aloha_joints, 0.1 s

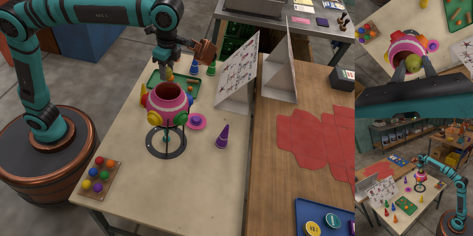R joints 33 11 71 1 97 15, 651 -378 384, 1 1 -100, 74 67 1, 41. Base. Camera 440 -1004 928, 25 59 -77, 94 -33 6
[0.573, 0.193, 1.245, 0.012, 1.694, 0.268, 0.37, 0.000, 0.000, 0.000]

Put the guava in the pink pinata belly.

[0.622, 0.226, 1.216, 0.004, 1.692, 0.252, 0.36, 0.000, 0.000, 0.000]
